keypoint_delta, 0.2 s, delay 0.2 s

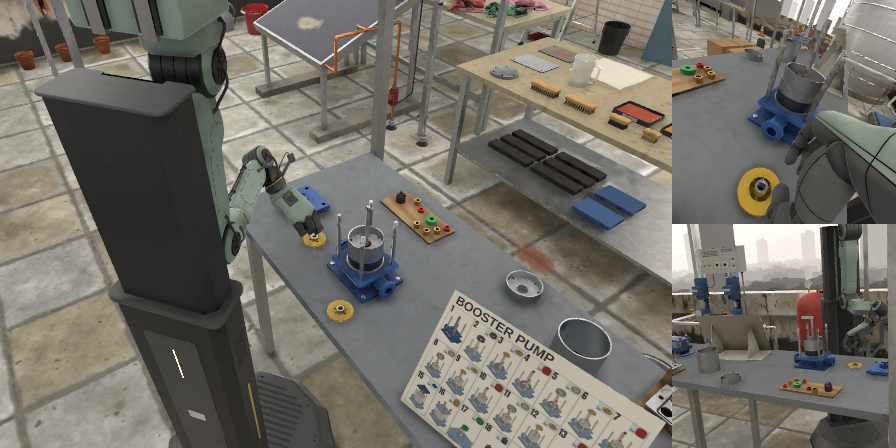R -82 984 1129, 19 97 17, 65 0 -76, 17, tips 22 31 128, 23 82 131, 8 52 89, -13 48 79. Base. Camera 1049, 0 65 76, 100 0 0

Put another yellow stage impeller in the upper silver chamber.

R514540511497500503503500496t500499501i500500500m500500500r500500500 B500500500
